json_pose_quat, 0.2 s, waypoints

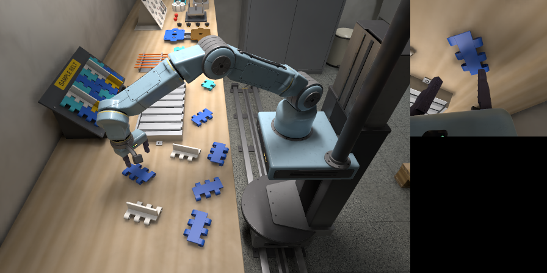R 665 246 71, -4 4 -100, 61 79 1, 71. Base. Camera 414 838 738, 0 -73 -68, -100 0 -1
{"arm": {"position": [0.665, 0.246, 0.071], "rotation": [0.026, -0.321, -0.947, -0.012], "gripper": 0.071}, "base": [0.000, 0.000, 0.000]}

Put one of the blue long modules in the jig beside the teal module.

{"arm": {"position": [0.667, 0.274, 0.057], "rotation": [0.001, -0.294, -0.956, -0.003]}}
